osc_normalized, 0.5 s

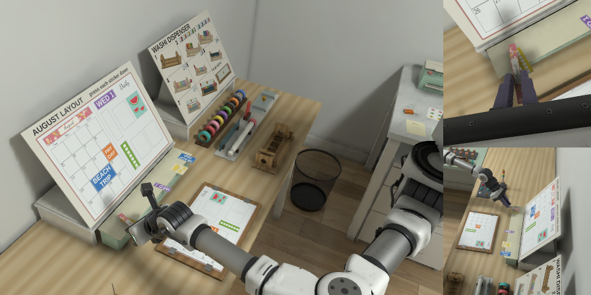R 897 43 97, 57 -39 -73, -57 -82 0, 14. Camera 645 632 908, 6 -76 -65, -99 -14 7

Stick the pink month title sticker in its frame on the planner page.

[-0.171, -0.104, -0.007, 0.001, -0.005, -0.563, 0.82]
